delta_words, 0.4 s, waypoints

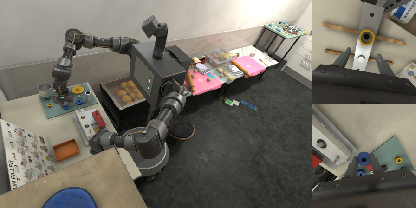R -429 1004 863, 0 100 0, -99 0 -11, 34. L -124 1050 475, 0 100 0, -69 0 -73, 72. Base. Camera 1118, 12 71 70, 99 -17 0

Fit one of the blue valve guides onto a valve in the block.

R right 129 up 29 near 95 ccw 5 close 34 L right 0 B500500500
